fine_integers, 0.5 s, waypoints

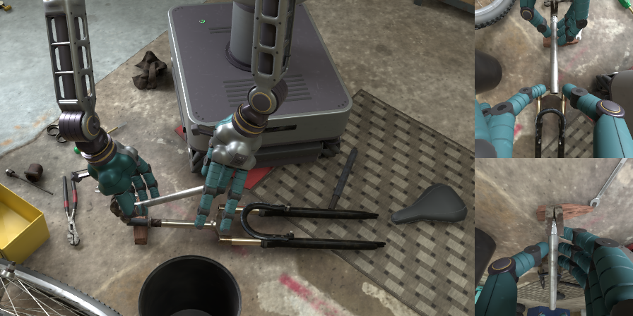R 479 -434 154, 5 35 -93, -99 11 -1, 17, tips 0 -25 231, 37 21 235, 0 20 234, -37 19 234. L 508 -245 264, -6 -37 -93, -99 13 1, 35, tips 0 34 232, 37 -163 208, 0 -30 234, -37 -156 214. Camera 1372 -420 1402, -62 18 -76, 20 98 7
47922,-43407,15380,-18960,21230,3438,1660,0,-2489,23139,3685,2075,23457,0,2002,23423,-3685,1911,23438,50756,-24476,26414,18618,-21287,3504,3548,0,3362,23174,3685,-16271,20773,0,-3016,23433,-3685,-15634,21351

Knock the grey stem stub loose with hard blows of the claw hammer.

47860,-43495,15419,-18988,21263,3383,163,0,-664,22417,3685,1043,23066,0,1075,23072,-3685,1011,23056,50746,-24524,26141,18656,-21308,3581,3761,0,3436,23235,3685,-16433,20620,0,-3211,23508,-3685,-16603,20557
